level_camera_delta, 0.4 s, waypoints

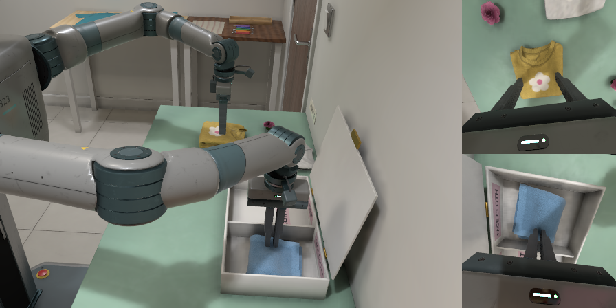R 121 673 687, 0 100 0, -100 0 4, 8. L -4 660 1232, 0 100 0, -1 0 -100, 87. Base. Camera 723, 2 54 84, 100 -4 0

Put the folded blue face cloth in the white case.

R500505500500500500501 L500500500 B500500500
